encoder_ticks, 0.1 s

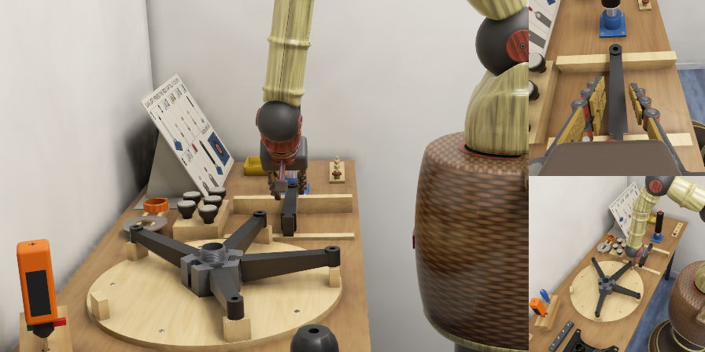R joints -12 24 37 109 100 -48 -13, 478 -109 96, 13 -72 -69, -98 -18 0, 37. Torso joints 243. Base. Camera 87 1429 582, 27 -92 -28, -96 -27 -4
1909,2322,2472,3289,3190,1505,1905,37,243,0,0,2048

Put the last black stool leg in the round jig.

1909,2337,2480,3277,3181,1507,1918,37,243,0,0,2048
